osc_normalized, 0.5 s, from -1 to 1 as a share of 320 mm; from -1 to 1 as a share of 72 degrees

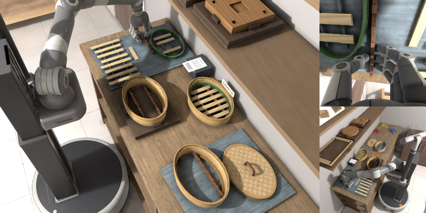R 618 450 854, 10 0 -99, -99 -6 -10, 19, tips 0 -22 175, 30 20 178, 0 20 178, -30 20 178. Base. Camera 148 -1014 2134, 23 57 -79, 93 -37 0

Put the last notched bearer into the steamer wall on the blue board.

[0.000, 0.000, 0.000, 0.000, 0.000, 0.000, 0.94, 0.000, 0.022, 0.000, 0.000, -0.024, 0.000, 0.000, -0.024, 0.002, 0.000, -0.024, 0.000, 0.000, 0.000, 0.000]
